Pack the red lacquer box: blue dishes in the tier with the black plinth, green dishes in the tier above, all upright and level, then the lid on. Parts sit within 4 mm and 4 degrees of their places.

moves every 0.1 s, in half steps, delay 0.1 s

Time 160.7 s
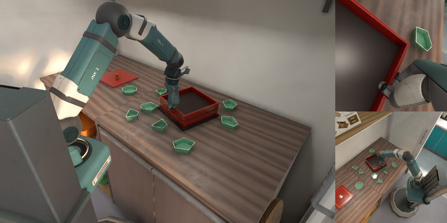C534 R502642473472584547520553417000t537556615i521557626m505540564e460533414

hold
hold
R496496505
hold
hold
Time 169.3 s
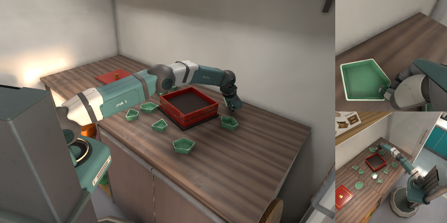C534 R581652486480582553586541469000t533552619i519548622m505540564e493580417

R482380503499500502500
R461388507496498507500
R425420513493494512500
R395458517489492517500
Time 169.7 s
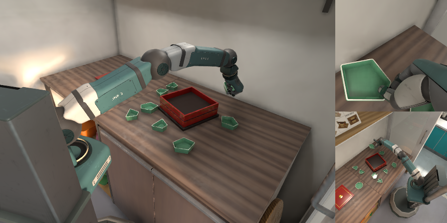C534 R575629487477583552585543469000t533552619i519548622m505540564e489567416

R378484519486490520500
R375494519486488520500
R373498519485488519500
R375498519485488519500
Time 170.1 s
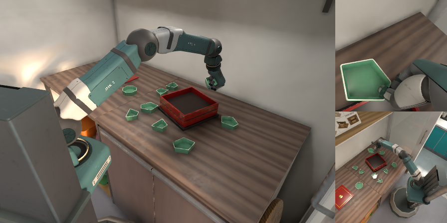C534 R550626490463583542581551471000t533552619i519548622m505540564e479552417

R389504518486488517500
R410514514487490513500
R446526510492494509500
R479530503
